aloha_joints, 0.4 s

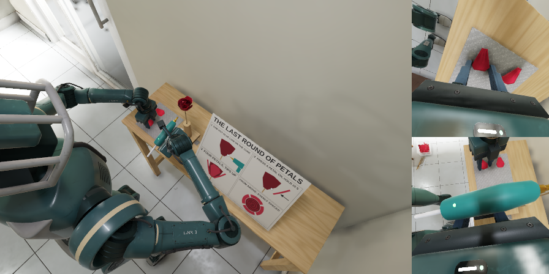R joints 49 40 -65 121 -113 64 -26, 385 -16 151, 13 61 -78, 98 3 18, 44. L joints 45 36 -64 95 -125 90 157, 440 178 16, -1 1 -100, 96 28 0, 40. Torso joints 445. Base. Camera 141 -444 1062, 35 31 -89, 65 -76 -1
[0.784, 0.632, -1.121, 1.661, -2.188, 1.568, 2.744, 0.36, 0.853, 0.702, -1.129, 2.105, -1.973, 1.110, -0.446, 0.40, 0.445, 0.000, 0.000, 0.000]

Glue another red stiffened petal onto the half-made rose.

[0.783, 0.631, -1.121, 1.661, -2.188, 1.568, 2.744, 0.32, 0.853, 0.703, -1.128, 2.107, -1.972, 1.110, -0.445, 0.39, 0.445, 0.000, 0.000, 0.000]
